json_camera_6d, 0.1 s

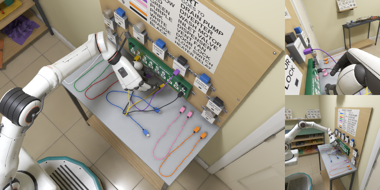R 49 -71 1314, 69 10 71, 23 91 -35, 15, tips 21 41 177, 21 93 178, 9 62 103, -14 59 92, -31 56 83. Base. Camera 1368, -1 -38 -92
{"arm": {"position": [0.049, -0.071, 1.314], "rotation": [0.681, -0.409, -0.608, 0.233, 0.908, -0.349], "gripper": 0.015, "thumb": [0.021, 0.041, 0.177], "index": [0.021, 0.093, 0.178], "middle": [0.009, 0.062, 0.103], "ring": [-0.014, 0.059, 0.092], "little": [-0.031, 0.056, 0.083]}, "base": [0.000, 0.000, 0.000]}

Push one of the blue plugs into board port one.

{"arm": {"position": [0.050, -0.052, 1.366], "rotation": [0.692, -0.342, -0.636, 0.130, 0.925, -0.357], "gripper": 0.015, "thumb": [0.021, 0.041, 0.177], "index": [0.021, 0.092, 0.178], "middle": [0.008, 0.062, 0.105], "ring": [-0.014, 0.057, 0.093], "little": [-0.030, 0.055, 0.084]}, "base": [0.000, 0.000, 0.000]}
